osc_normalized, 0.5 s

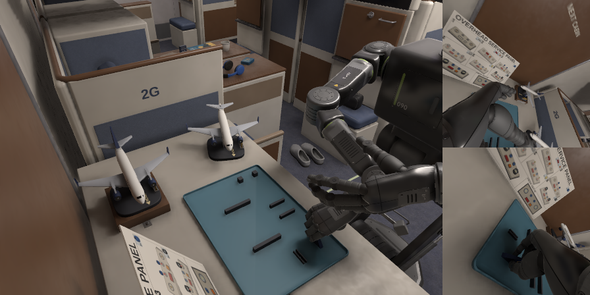R 516 130 25, 7 -30 -95, 100 5 6, 1, tips 15 35 124, 16 58 125, 6 43 75, -10 40 66, -22 39 60. L 592 195 366, 7 -98 -16, -93 -13 34, 96, tips 15 12 123, 21 -106 124, 4 -106 125, -13 -107 122, -28 -104 102. Base. Camera 928 464 694, -31 -73 -60, -91 41 -3

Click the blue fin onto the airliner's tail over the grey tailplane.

[0.000, 0.000, 0.000, 0.000, 0.000, 0.000, 1.00, 0.012, 0.082, -0.030, 0.016, -0.083, -0.028, 0.001, -0.003, -0.018, 0.004, -0.001, -0.016, 0.006, -0.003, -0.018, 0.000, 0.000, 0.000, 0.000, 0.000, 0.000, -1.00, 0.000, 0.000, 0.000, 0.000, 0.000, 0.000, 0.000, 0.000, 0.000, 0.000, 0.000, 0.000, 0.000, 0.000, 0.000, 0.000, 0.000, 0.000]
